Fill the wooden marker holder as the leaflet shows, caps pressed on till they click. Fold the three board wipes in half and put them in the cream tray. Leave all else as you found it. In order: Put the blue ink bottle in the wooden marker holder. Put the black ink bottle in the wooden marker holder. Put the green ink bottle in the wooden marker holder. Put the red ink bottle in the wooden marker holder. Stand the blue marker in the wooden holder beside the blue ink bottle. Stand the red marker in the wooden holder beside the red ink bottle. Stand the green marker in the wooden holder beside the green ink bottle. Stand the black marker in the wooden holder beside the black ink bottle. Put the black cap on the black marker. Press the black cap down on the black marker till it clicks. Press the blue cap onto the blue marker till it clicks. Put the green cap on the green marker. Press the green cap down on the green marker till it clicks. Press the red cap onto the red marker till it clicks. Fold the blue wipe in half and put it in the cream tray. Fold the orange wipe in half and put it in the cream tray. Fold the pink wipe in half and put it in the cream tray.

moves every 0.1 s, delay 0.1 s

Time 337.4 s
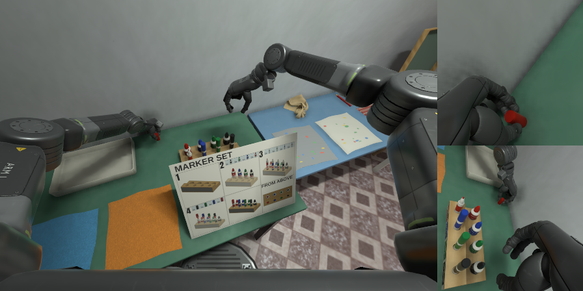C552 R519607377500600500403500526030t515524625i524570625m506569625r490540566l478539559e588549311 L423661392500600500496500400015t515468625i524438626m507438625r490459566l479461560e404570304 E500552

Lt501487497l501500497
Lt501490497i499506498r500500497
Lr500500497l501499498
Lt501490497i499507498l500500498
Lm500505498r500500497l500500498
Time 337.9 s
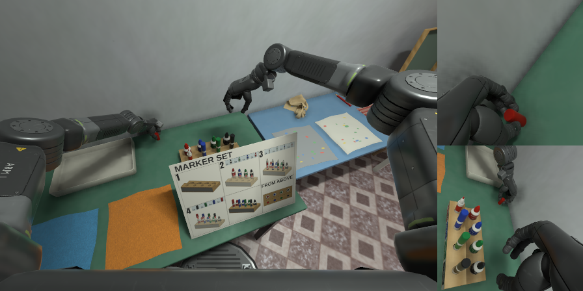C552 R519607377500600500403500526030t515524625i524570625m506569625r490540566l478539559e588549311 L423662392500600500496500400011t515465624i524438625m506439625r490460561l479460555e404570304 E500552

Lr500500497l500500498
L501495498t502489496l500499498
L501491497t502488496m500505498r500499497l500499498
L501485496i498507498m500506498l500499498e496486501
L502479495e493483500
L503473494r499499499l500499499
